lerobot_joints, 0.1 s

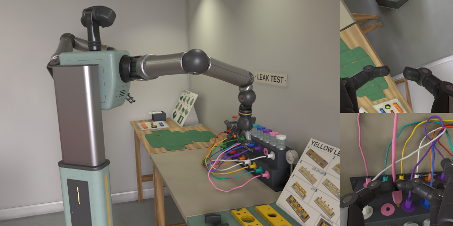R joints 77 123 -98 94 -67 15 22, 159 -690 186, 13 11 -99, 75 64 17, 0, tips 0 -11 128, 23 78 145, 0 8 130, -23 78 145. L joints 122 30 -114 123 -69 19 96, 432 120 318, 0 0 -100, -10 100 0, 20, tips 0 20 129, 23 -103 129, 0 -18 131, -23 -102 129. Torso joints 837. Base. Camera -1258 -883 628, 91 35 -20, 35 -94 -4
{"right_j1.pos": 77.4, "right_j2.pos": 122.5, "right_j3.pos": -98.1, "right_j4.pos": 93.9, "right_j5.pos": -67.3, "right_j6.pos": 14.6, "right_j7.pos": 22.2, "right_grip.pos": 0, "right_thumb_x.pos": 0.0, "right_thumb_y.pos": -10.6, "right_thumb_z.pos": 128.1, "right_index_x.pos": 23.0, "right_index_y.pos": 77.8, "right_index_z.pos": 145.2, "right_middle_x.pos": 0.0, "right_middle_y.pos": 7.6, "right_middle_z.pos": 129.9, "right_ring_x.pos": -23.0, "right_ring_y.pos": 77.9, "right_ring_z.pos": 145.3, "left_j1.pos": 122.2, "left_j2.pos": 30.0, "left_j3.pos": -114.2, "left_j4.pos": 122.7, "left_j5.pos": -69.0, "left_j6.pos": 19.3, "left_j7.pos": 95.9, "left_grip.pos": 15, "left_thumb_x.pos": 0.0, "left_thumb_y.pos": 19.5, "left_thumb_z.pos": 128.6, "left_index_x.pos": 23.0, "left_index_y.pos": -102.7, "left_index_z.pos": 129.1, "left_middle_x.pos": 0.0, "left_middle_y.pos": -17.7, "left_middle_z.pos": 130.8, "left_ring_x.pos": -23.0, "left_ring_y.pos": -102.5, "left_ring_z.pos": 129.0, "t1.pos": 836.9, "forward.pos": 0.0, "left.pos": 0.0, "turn_left.pos": 0.0}

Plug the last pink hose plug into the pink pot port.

{"right_j1.pos": 79.3, "right_j2.pos": 116.0, "right_j3.pos": -103.5, "right_j4.pos": 82.6, "right_j5.pos": -64.1, "right_j6.pos": 16.6, "right_j7.pos": 21.5, "right_grip.pos": 0, "right_thumb_x.pos": 0.0, "right_thumb_y.pos": 2.2, "right_thumb_z.pos": 120.0, "right_index_x.pos": 23.0, "right_index_y.pos": 78.2, "right_index_z.pos": 145.2, "right_middle_x.pos": 0.0, "right_middle_y.pos": -11.8, "right_middle_z.pos": 116.6, "right_ring_x.pos": -23.0, "right_ring_y.pos": 78.7, "right_ring_z.pos": 144.8, "left_j1.pos": 121.9, "left_j2.pos": 30.0, "left_j3.pos": -114.5, "left_j4.pos": 122.9, "left_j5.pos": -68.8, "left_j6.pos": 18.7, "left_j7.pos": 96.0, "left_grip.pos": 16, "left_thumb_x.pos": 0.0, "left_thumb_y.pos": 19.4, "left_thumb_z.pos": 128.6, "left_index_x.pos": 23.0, "left_index_y.pos": -102.4, "left_index_z.pos": 129.6, "left_middle_x.pos": 0.0, "left_middle_y.pos": -18.3, "left_middle_z.pos": 130.9, "left_ring_x.pos": -23.0, "left_ring_y.pos": -102.2, "left_ring_z.pos": 129.4, "t1.pos": 841.1, "forward.pos": 0.0, "left.pos": 0.1, "turn_left.pos": 0.0}
